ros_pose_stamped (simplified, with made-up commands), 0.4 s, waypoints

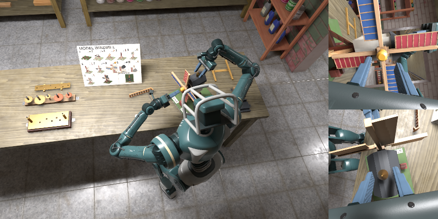R 343 -231 348, 1 39 -92, 100 -1 1, 38. L 342 -76 247, 1 -100 1, -34 1 94, 46. Base. Camera -197 485 1472, 35 -31 -88, -56 -83 7
right_pose: {position: {x: 0.3430, y: -0.2309, z: 0.3484}, orientation: {x: -0.696, y: -0.689, z: -0.146, w: 0.139}}
right_gripper: {position: 0.0383}
left_pose: {position: {x: 0.3424, y: -0.0765, z: 0.2466}, orientation: {x: 0.693, y: -0.118, z: 0.125, w: 0.700}}
left_gripper: {position: 0.0463}
base: {forward: 0.0000, left: 0.0000, turn_left: 0.000}

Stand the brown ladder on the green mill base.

right_pose: {position: {x: 0.3430, y: -0.2491, z: 0.3936}, orientation: {x: -0.696, y: -0.689, z: -0.146, w: 0.139}}
left_pose: {position: {x: 0.3424, y: -0.0765, z: 0.2464}, orientation: {x: 0.693, y: -0.118, z: 0.125, w: 0.700}}
